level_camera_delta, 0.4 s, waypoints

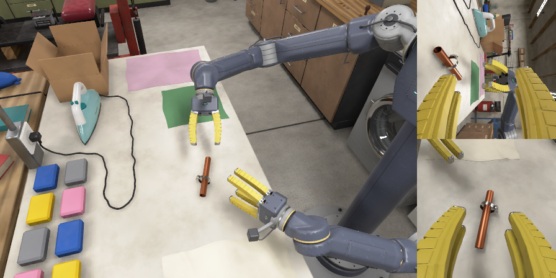R -28 700 637, 0 59 -80, -100 0 0, 59. L 56 684 456, -74 8 67, -9 -100 2, 79. Camera 1698, -2 73 68, 100 3 0

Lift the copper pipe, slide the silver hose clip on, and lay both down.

done
